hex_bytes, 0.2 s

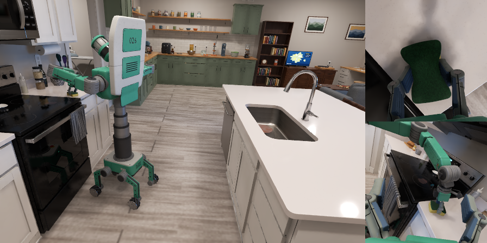R -785 386 2085, -58 7 -81, -79 -26 55, 116. L -1058 600 2018, -28 94 18, 53 -1 85, 42. Base. Camera 624, 2 39 92, 100 -4 0

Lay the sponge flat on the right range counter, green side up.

8047FB8038008008000007FD7F98028038028004A0800800800
